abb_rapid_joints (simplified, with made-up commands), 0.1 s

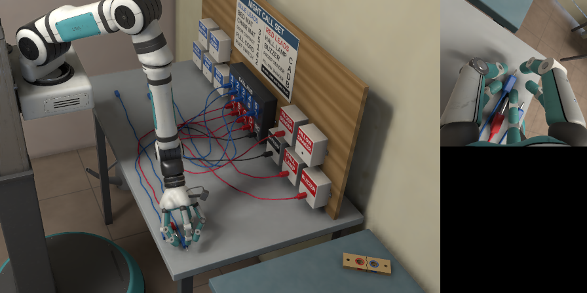R joints 50 56 117 50 -33 99, 310 -464 27, -4 -61 -79, -93 30 -19, 42, tips 0 -29 147, 28 -9 146, 17 24 146, -17 23 147, -28 -9 147. Torso joints 791. Base. Camera -97 -1507 1201, 35 72 -60, 92 -40 5
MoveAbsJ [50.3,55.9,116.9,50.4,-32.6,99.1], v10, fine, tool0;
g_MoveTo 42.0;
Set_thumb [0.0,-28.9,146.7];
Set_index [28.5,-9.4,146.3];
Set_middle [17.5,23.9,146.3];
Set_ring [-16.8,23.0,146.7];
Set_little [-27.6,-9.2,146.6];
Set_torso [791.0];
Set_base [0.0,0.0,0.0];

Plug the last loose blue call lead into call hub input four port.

MoveAbsJ [50.0,56.2,116.9,50.3,-32.8,99.5], v30, fine, tool0;
g_MoveTo 24.2;
Set_thumb [0.0,-17.9,146.7];
Set_index [18.5,-6.4,146.3];
Set_middle [11.5,15.9,146.3];
Set_ring [-9.9,14.0,146.7];
Set_little [-17.6,-5.2,146.6];
Set_base [0.2,0.0,0.0];
